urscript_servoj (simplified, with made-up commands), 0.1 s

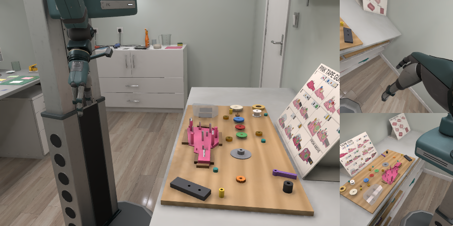R joints 65 68 145 -70 -1, 191 -247 220, -1 0 -100, 44 -90 0, 56, tips 15 -4 125, 15 91 124, 6 43 75. Torso joints 969. Base. Camera 771 -843 493, -41 84 -36, 90 43 -3
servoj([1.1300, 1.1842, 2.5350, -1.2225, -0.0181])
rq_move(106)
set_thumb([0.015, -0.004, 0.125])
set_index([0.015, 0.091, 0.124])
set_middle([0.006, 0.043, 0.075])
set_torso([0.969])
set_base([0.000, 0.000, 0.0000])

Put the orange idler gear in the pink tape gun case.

servoj([0.9630, 1.1722, 2.4916, -1.1770, -0.0729])
rq_move(138)
set_thumb([0.015, 0.004, 0.124])
set_index([0.016, 0.078, 0.107])
set_middle([0.006, 0.043, 0.074])
